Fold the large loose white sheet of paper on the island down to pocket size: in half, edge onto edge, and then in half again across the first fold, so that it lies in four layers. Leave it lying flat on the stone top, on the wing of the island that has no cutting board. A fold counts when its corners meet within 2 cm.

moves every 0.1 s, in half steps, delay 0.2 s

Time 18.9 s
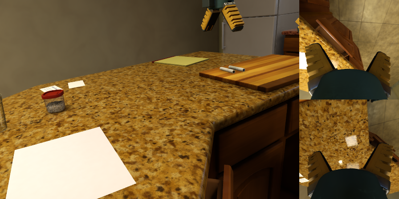C520 R554516432500600500542500409087e629429433 L561513319500600500543500410087e640438304

hold
R492500498
R478500493500500502500
R455502484498500504500
R433504474496500508500
R412508461495500510500
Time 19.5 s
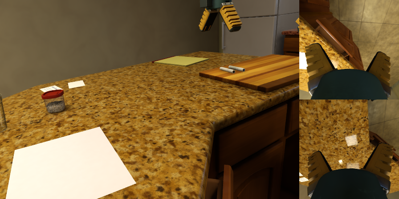C520 R550516430499600499542500409087e626430433 L561513319500600500543500410087e640438304

R394512450495500512483
R383520436495500512500
R382526428493500514500
R386532420493500514500
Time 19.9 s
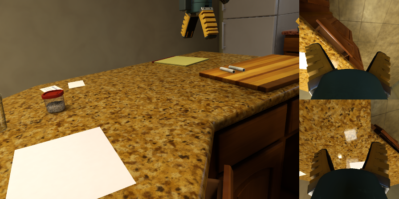C520 R529519420492600496542500409071e610436430 L561513319500600500543500410087e640438304

R388536412495502514500
R393544404495500514500
R393550394493500516500
R400556391493500516500
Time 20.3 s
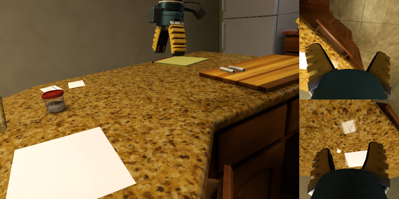C520 R506526402483598492542500409071e591447422 L561513319500600500543500410087e640438304

R402562383495500514500
R408568375495500514500
R411576365493500516500
R424572374493502514500
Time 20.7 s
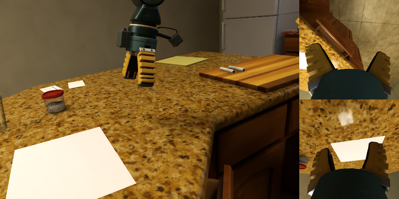C520 R486539378475596488542500409071e574465408 L561513319500600500543500410087e640438304

R441564393495502512500
R462546424497500510500
R477532449
R487516475498500504500
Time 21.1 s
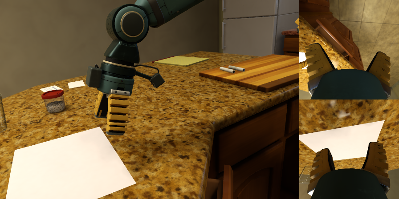C520 R473552356467593485542500409071e566485391 L561513319500600500543500410087e640438304

R495506490
hold
hold
R500504500
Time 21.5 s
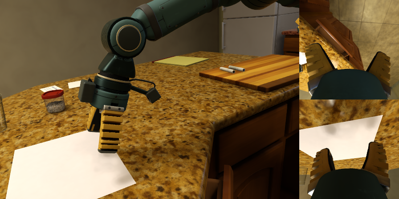C520 R471554353466593484542500409071e565489389 L561513319500600500543500410087e640438304

R500528502
R502552502
R504558502
R502548502
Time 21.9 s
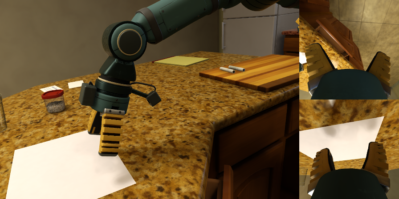C520 R472559353466593484542500409071e565492389 L561513319500600500543500410087e640438304

R500532502
R500522500
R500510500
R500506500
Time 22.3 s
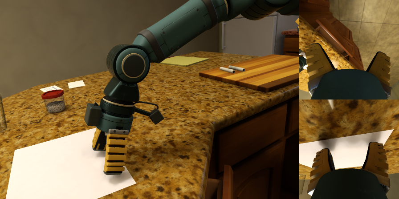C520 R472567353466593484542500409071e564495389 L561513319500600500543500410087e640438304

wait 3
R500502500
R500508500
R500512500
R500500500
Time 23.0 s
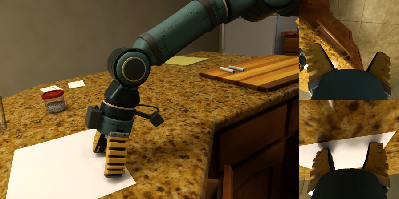C520 R472568353466593484542500409071e564496388 L561513319500600500543500410087e640438304

hold
hold
hold
hold
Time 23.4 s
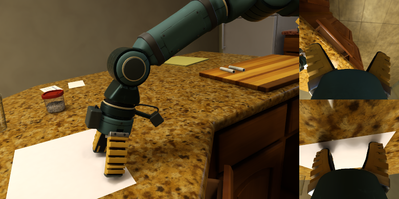C520 R472568353466593484542500409071e564496389 L561513319500600500543500410087e640438304

hold
R510504509
R517506519
R523506527
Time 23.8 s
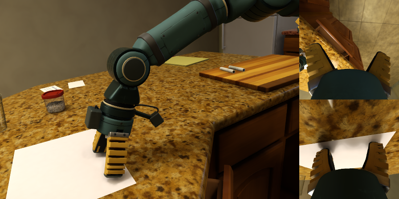C520 R473568354466593484542500409071e564495389 L561513318500600500543500410087e640438304

R524506531
R528506538
R536506546
R541506552
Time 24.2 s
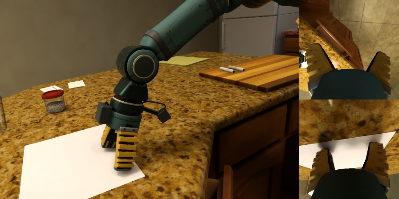C520 R478568361465592484542500409071e565486394 L561513318500600500543500410087e640438304

R545506556
R545506556
R547506561
R547506561
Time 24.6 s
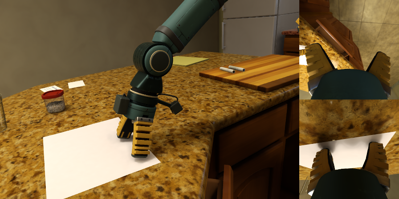C520 R486568370465592484542500409071e569476402 L561513318500600500543500410087e640438304

R545506556
R545506556
R545506558
R547506561
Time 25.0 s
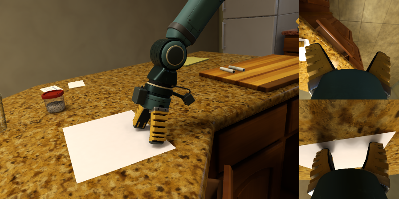C520 R495568382465592484542500409071e573468411 L561513318500600500543500410087e640438304

R547506559
R547506559
R545506556
R543506554
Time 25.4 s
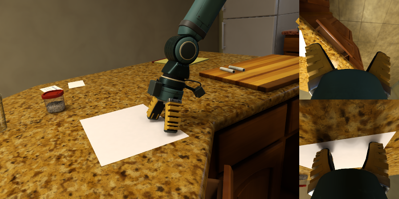C520 R504568393465592484542500409071e577462419 L561513318500600500543500410087e640438304

R539506550
R534506542
R526506533
R523506529
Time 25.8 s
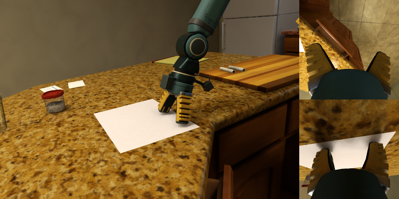C520 R512568403465592484542500409071e582459426 L561513318500600500543500410087e640438304

R521502525500500498503
R513490517
R502474508
R484456503504500494500
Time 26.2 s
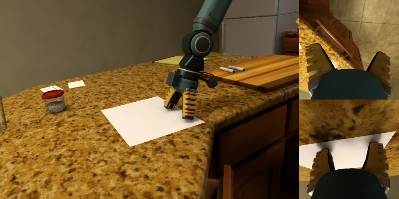C520 R516567408466593484542500409071e585457430 L561513319500600500543500410087e640438304

R466452506507500484500
R439464511511500475497
R421484516516500467495
R417494514516500465500
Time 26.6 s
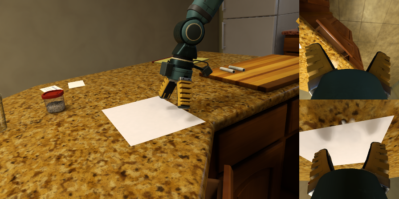C520 R509559410475596489542500409075e584457428 L561513318500600500543500410087e640438304

R425496512516500469500
R439496511513500475500
R466496506
R490498503502500496500
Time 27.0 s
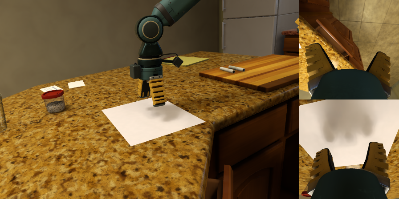C520 R494558412498600499542500409071e571474421 L561513319500600500543500410087e640438304

R500498502
hold
hold
hold
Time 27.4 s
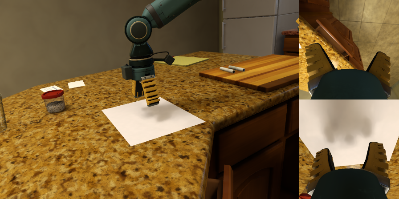C520 R493557413500600500542500409071e570476420 L561513318500600500543500410087e640438304

hold
hold
hold
R502522498
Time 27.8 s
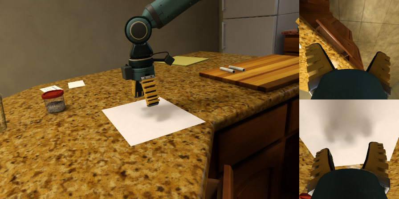C520 R493557413500600500542500409071e570476420 L561513318500600500543500410087e640438304

R502544498
R502552498
R500540498
R500528498
